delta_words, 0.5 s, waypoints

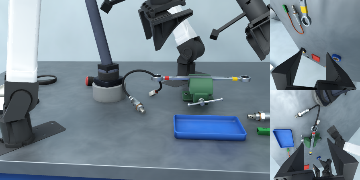R 42 121 693, 21 94 25, -25 -20 95, 75. L 354 175 744, 42 76 -49, 32 38 87, 75. Camera 302, -1 35 94, 100 2 0

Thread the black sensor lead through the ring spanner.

done
